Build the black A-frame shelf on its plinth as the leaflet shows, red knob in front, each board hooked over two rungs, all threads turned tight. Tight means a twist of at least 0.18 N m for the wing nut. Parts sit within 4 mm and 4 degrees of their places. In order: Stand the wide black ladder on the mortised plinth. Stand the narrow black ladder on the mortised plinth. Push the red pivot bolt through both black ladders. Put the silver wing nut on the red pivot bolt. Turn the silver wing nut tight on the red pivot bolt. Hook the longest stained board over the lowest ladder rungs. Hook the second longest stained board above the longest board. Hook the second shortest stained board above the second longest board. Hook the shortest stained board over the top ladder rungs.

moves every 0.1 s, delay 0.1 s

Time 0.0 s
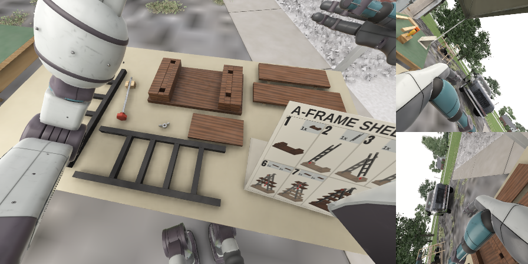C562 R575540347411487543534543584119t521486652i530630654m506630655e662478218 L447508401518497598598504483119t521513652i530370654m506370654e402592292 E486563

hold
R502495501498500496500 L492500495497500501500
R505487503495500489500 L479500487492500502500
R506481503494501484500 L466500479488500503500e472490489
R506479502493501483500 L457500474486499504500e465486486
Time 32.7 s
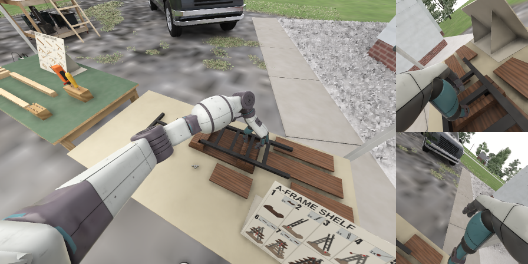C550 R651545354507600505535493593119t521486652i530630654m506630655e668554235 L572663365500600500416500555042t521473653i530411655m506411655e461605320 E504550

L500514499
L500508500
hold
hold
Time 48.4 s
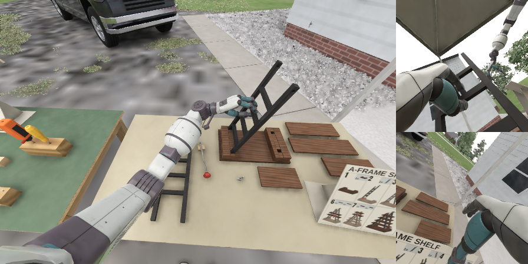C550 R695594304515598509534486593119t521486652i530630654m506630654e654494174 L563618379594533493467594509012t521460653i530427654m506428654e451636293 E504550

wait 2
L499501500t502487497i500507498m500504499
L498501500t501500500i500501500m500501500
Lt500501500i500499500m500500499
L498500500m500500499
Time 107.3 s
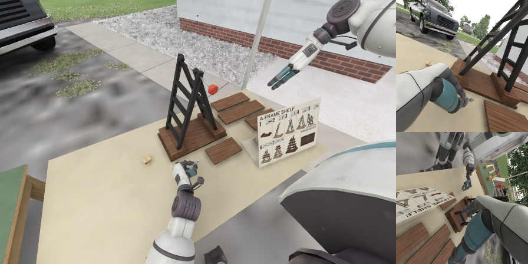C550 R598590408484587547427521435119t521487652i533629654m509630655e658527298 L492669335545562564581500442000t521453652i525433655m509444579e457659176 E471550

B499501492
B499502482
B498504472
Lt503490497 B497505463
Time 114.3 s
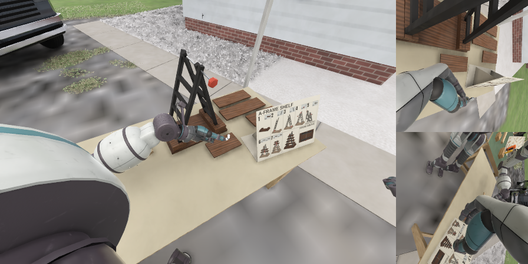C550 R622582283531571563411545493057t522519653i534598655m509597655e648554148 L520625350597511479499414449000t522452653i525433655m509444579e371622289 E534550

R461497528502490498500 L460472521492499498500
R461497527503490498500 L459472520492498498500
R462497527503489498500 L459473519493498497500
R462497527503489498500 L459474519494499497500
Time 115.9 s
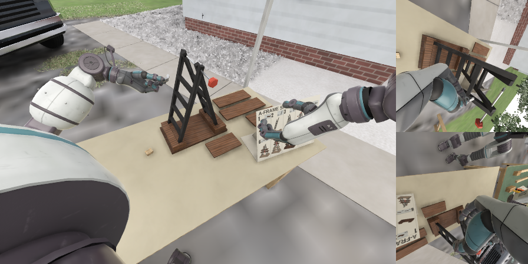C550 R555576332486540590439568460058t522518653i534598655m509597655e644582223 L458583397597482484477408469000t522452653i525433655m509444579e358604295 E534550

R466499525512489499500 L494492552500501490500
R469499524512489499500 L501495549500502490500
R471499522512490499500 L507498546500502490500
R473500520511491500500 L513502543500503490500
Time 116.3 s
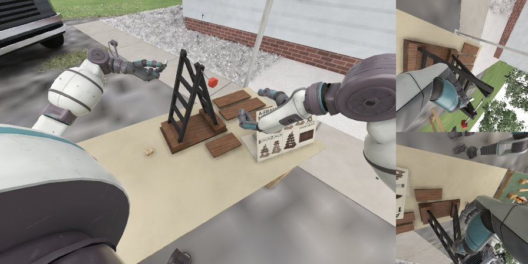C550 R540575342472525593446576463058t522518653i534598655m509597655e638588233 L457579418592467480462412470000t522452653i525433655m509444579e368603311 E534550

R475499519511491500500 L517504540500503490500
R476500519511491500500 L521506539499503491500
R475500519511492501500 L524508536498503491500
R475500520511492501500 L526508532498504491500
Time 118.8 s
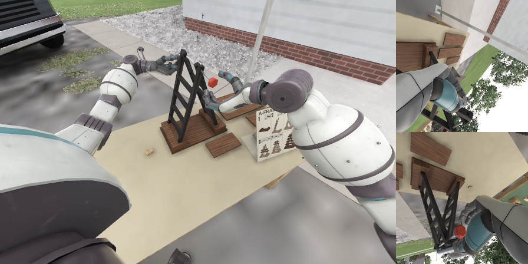C550 R515575368452494588448583478058t522518653i534598655m509597655e620600251 L472584442579446472440423479000t522452653i525433655m509444579e399606337 E534550

R499500501
hold
hold
hold
hold
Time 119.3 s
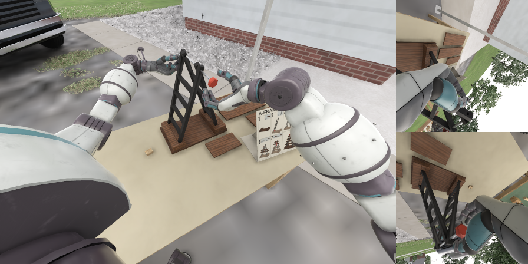C550 R515575369453494588448583478058t522518653i534598655m509597655e620600252 L472584442579446472440423479000t522452653i525433655m509444579e399606337 E534550

hold
R500500499
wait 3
Rt500504500i500496500m500496500
Rt500505500i500495500m500495500
Rt500505500i500495500m500495500
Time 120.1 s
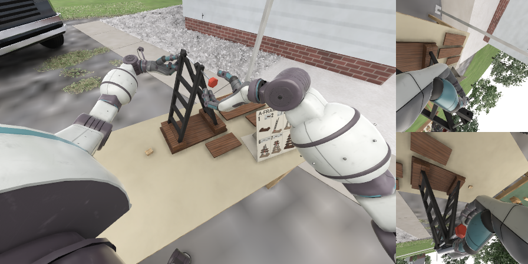C550 R515575369453494588448583478052t522521653i534594655m509593655e620600251 L472584442579446472440423479000t522452653i525433655m509444579e399606337 E534550

Rt500504500i500494500m500495500
Rt500504500i500494500m500495500
Rt500504500i500494500m500495500
Rt499504500i500494500m501495500
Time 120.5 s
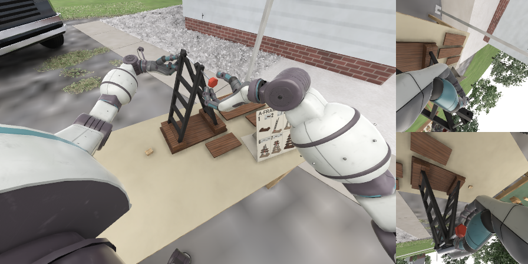C550 R515575369453494588448583478040t522526653i534587655m509587655e620600251 L472584442579446472440423479000t522452653i525433655m509444579e399606337 E534550

Rt499505500i500494500m501495500
Rt500505500i500494500m500495500
Rt500505500i500494500m500494500
Rt500502499i500498499m500499499
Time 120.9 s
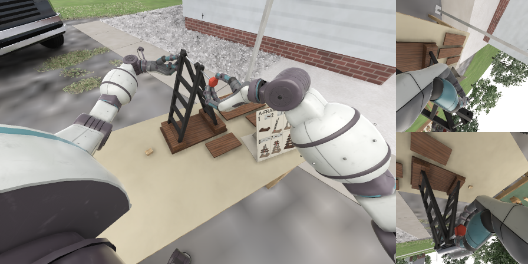C550 R515575369453494588448583478031t521530654i534581655m509582655e620600251 L472584442579446472440423479000t522452653i525433655m509444579e399606337 E534550

Rt501509498i499496498m500497498
Rt501516496i499494498m499495497
Rt502519495i499491497m499492497
Ri499491498
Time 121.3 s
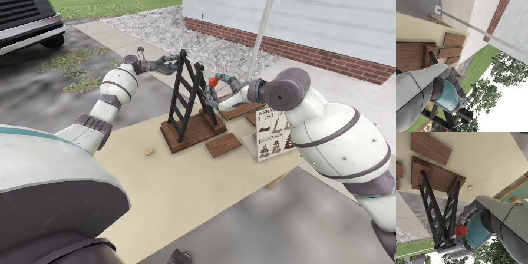C550 R515575369453494588448583478029t521532653i534581654m509582654e620600251 L472584442579446472440423479000t522452653i525433655m509444579e399606337 E534550

Ri498490498
R500499500t501517496
hold
hold
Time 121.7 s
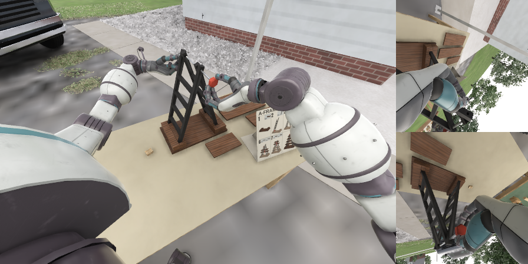C550 R515574369453494588448583478029t521532653i534581655m509582654e620600252 L472584442579446472440423479000t522452653i525433655m509444579e399606337 E534550

hold
Rt503517496i499490497
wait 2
Ri499492498
hold
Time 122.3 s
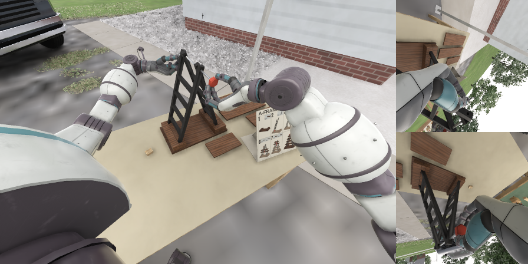C550 R515574369453494588448583478029t522532653i534581655m509581654e620600252 L472584442579446472440423479000t522452653i525433655m509444579e399606337 E534550

hold
hold
hold
hold
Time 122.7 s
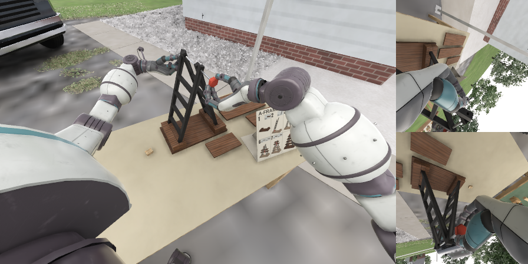C550 R514574369453494588448583478028t523532653i534581655m509581654e620600252 L472584442579446472440423479000t522452653i525433655m509444579e399606337 E534550

R499498499499502500500
R498496499497503499500
R496496500497503498500
R496497502498502498500
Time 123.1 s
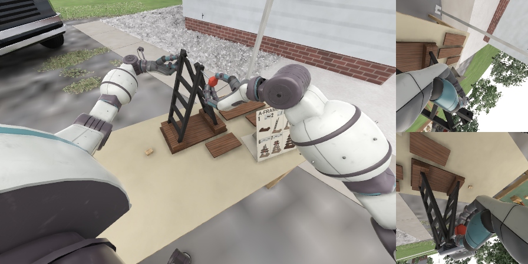C550 R514573368455497589449583477028t523532653i534581655m509581654e620598254 L472584442579445472440423479000t522452653i525433655m509444579e399606337 E534550

R497498503499501499500
R498498504
R498500503
R499500501
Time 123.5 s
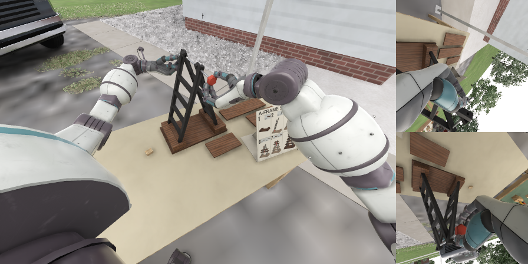C550 R513573370456499590449583476028t523532653i535581655m509581654e619597256 L472584442579446472440423479000t522452653i525433655m509444579e399606337 E534550

hold
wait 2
R500500501
R499500503 Lt501490497i501510497
R498500504
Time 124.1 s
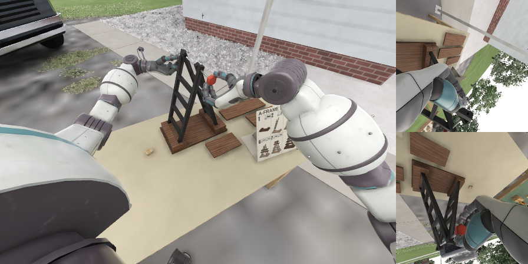C550 R512573370456499590449583476028t523532653i535581655m509581654e618597257 L472584442579446472440423479000t522452653i525433655m509444579e399606337 E534550

R497500505
R496500507
R496499509
R495499510
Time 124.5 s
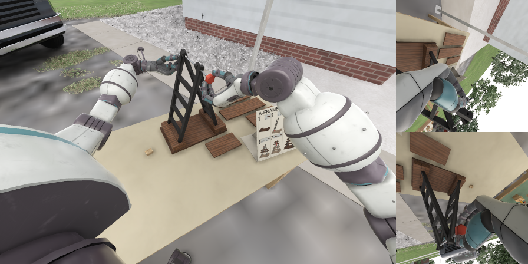C550 R511573373456499590449583476028t523532653i535581655m509581654e617596259 L472584442579446472440423479000t521452653i525433655m509444579e399606337 E534550

R494500511
R494500512
R494500512
R494499512
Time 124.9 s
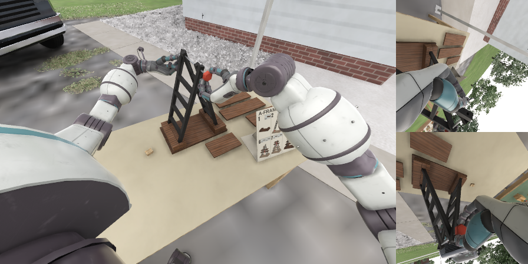C550 R508573378456499590449583476028t523532653i535581655m509581654e614596263 L472584442579446472440423479000t521452653i525433655m509444579e399606337 E534550

R494500511
R495499510
R496500508
R497499505
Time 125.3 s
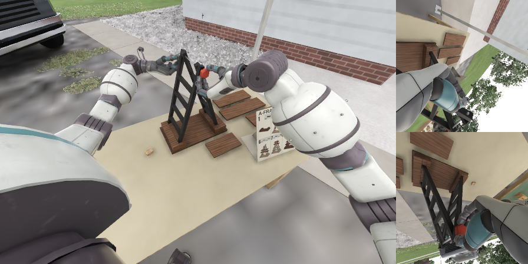C550 R506573383456499590449583476028t523532653i535581655m509581654e611595266 L472584442579445472440423479000t521452653i525433655m509444579e399606337 E534550

R499500503
hold
hold
hold
L499491498501499500500
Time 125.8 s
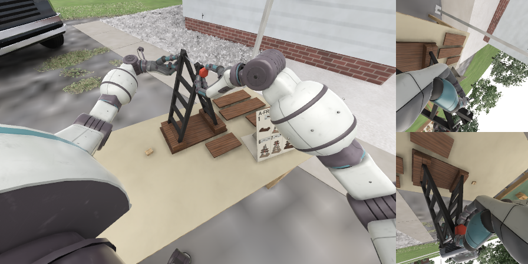C550 R506573383456499590449583476028t523532653i535581655m509581654e611595267 L472584442579446472440423479000t521452653i525433655m509444579e399606337 E534550

L498483495502498500500
L498482494502498500500
L500488494502499500500
L502493494
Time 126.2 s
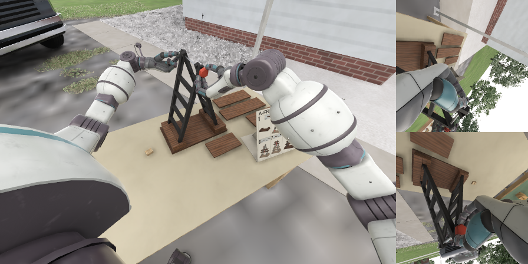C550 R506573383456499590449583476028t523533653i535581655m509581654e611595267 L472577440580446472440424475000t521452653i525433655m509444579e396606335 E534550

L503497494
hold
hold
L500500499
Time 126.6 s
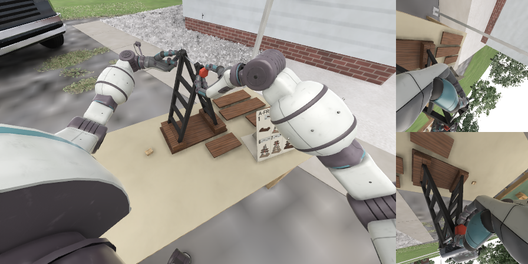C550 R506573383456499590449583476028t523533653i535581655m508581654e611595267 L472576438580446472440424475000t521452653i525433655m509444579e395606334 E534550

hold
hold
Rt500516496 L502500500
Rt499516496 L503500499
